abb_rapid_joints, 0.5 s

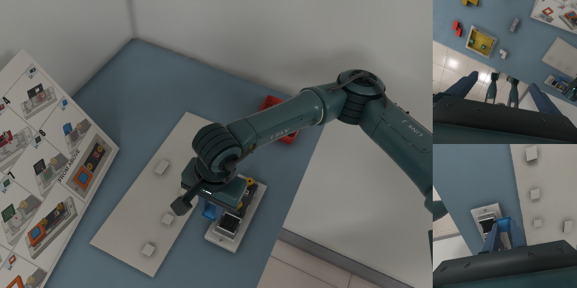R joints 76 58 -74 105 -97 96 -30, 453 -282 57, 1 0 -100, 97 -25 1, 23. L joints 134 11 -119 61 -44 97 -139, 507 88 329, 0 0 -100, 0 -100 0, 110. Torso joints 381. Base. Camera 393 62 739, 10 -59 -80, -98 -22 4
T_ROB_R: MoveAbsJ [76.0,57.6,-73.9,104.5,-96.6,95.6,-30.0], vmax, fine, tool0;
T_ROB_R: g_MoveTo 23.1;
T_ROB_L: MoveAbsJ [134.5,11.5,-119.4,61.5,-44.0,97.3,-138.6], vmax, fine, tool0;
T_ROB_L: g_MoveTo 110.0;
Set_torso [380.7];
Set_base [0.0,0.0,0.0];

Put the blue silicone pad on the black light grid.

T_ROB_R: MoveAbsJ [73.8,61.7,-73.7,113.7,-95.9,94.7,-25.4], vmax, fine, tool0;
T_ROB_R: g_MoveTo 18.3;
T_ROB_L: MoveAbsJ [134.5,11.5,-119.4,61.5,-44.1,97.2,-138.6], vmax, fine, tool0;
